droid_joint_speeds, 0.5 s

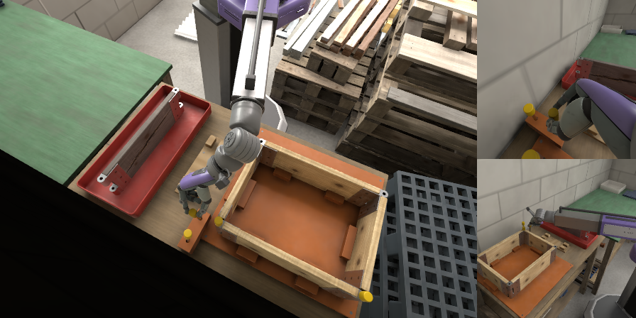R joints 49 84 237 -41 -61 124, 522 -696 123, 42 -43 -80, -81 -57 -12, 5, tips 15 30 122, 16 64 122, 6 36 86, -9 32 78, -18 33 71. Torso joints 669. Base. Camera 716 -732 745, -33 33 -88, 65 76 3

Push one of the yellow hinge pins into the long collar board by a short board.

[0.00, 0.02, 0.001, 0.01, -0.01, -0.02, 1.00, 0.003, 0.013, -0.005, 0.003, -0.007, -0.001, 0.000, -0.004, -0.008, 0.000, -0.002, -0.007, 0.002, -0.003, -0.009, 0.000, 0.000, 0.000, 0.000]
